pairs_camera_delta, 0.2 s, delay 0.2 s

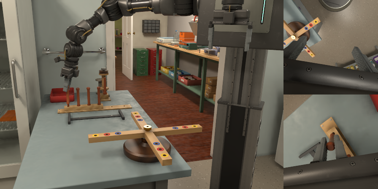R -394 -31 1380, -25 92 29, 13 -27 95, 18. L 298 -165 910, -1 96 27, 87 15 -47, 110. Base. Camera 1300, 1 -96 -27

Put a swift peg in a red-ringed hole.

R: position x=+61 y=-13 z=-84 rotation rx=+0.0 ry=-11.0 rz=-2.9 grip=-18 | L: position x=+1 y=+0 z=+0 | base forward=+0 left=+0 turn_left=+0.0
